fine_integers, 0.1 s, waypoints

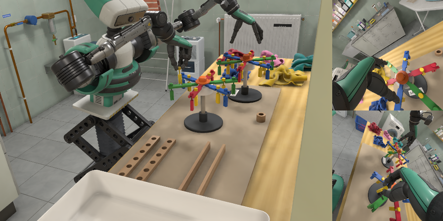R 385 -66 250, 0 0 -100, 43 90 0, 7, tips 15 36 124, 24 57 126, 6 59 125, -9 41 61, -22 40 55. L 562 274 267, 0 -1 -100, -98 -18 0, 96, tips 15 12 123, 21 -106 124, 4 -106 125, -13 -107 122, -28 -104 102. Base. Camera 851 -1135 640, -40 80 -44, 91 42 -7
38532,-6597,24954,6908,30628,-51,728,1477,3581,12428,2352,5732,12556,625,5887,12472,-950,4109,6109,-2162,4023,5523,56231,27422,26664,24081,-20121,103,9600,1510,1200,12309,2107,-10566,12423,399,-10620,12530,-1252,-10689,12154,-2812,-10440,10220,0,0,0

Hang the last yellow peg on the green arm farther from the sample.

38636,-6472,20773,5644,30885,-39,0,1503,3888,12353,2305,5511,12490,633,5770,12461,-956,4072,6138,-2142,4024,5520,56238,27461,26660,23995,-20240,88,9600,1510,1200,12309,2107,-10566,12423,399,-10620,12530,-1252,-10689,12154,-2812,-10440,10220,91,-81,2
